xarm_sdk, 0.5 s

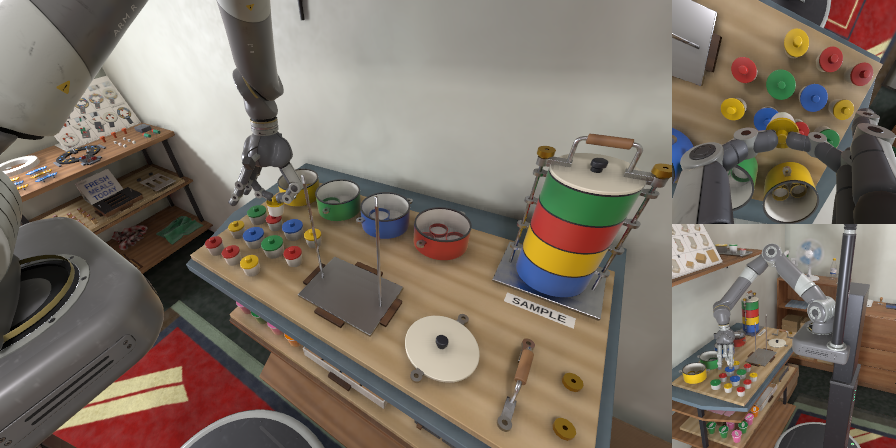R 528 157 145, -12 4 -99, -32 94 8, 9, tips 0 -20 157, 30 101 174, 0 12 159, -30 101 174. Base. Camera 115 -411 582, 58 52 -62, 60 -79 -11
arm.set_servo_cartesian([527.9, 156.6, 145.4, 175.6, -6.1, -160.6])
arm.set_gripper_position(49)
arm.move_thumb(0.0, -19.6, 157.3)
arm.move_index(30.3, 101.1, 174.5)
arm.move_middle(0.0, 12.5, 159.3)
arm.move_ring(-30.3, 101.2, 174.5)
base.move(0.0, 0.0, 0.0)

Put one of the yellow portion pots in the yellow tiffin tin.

arm.set_servo_cartesian([638.3, 227.4, 146.8, 177.9, -12.2, -186.9])
arm.set_gripper_position(0)
arm.move_thumb(0.0, -14.7, 155.2)
arm.move_index(30.3, 107.8, 170.1)
arm.move_middle(0.0, 4.5, 155.2)
arm.move_ring(-30.3, 107.8, 170.1)
base.move(-0.2, 0.0, 0.0)
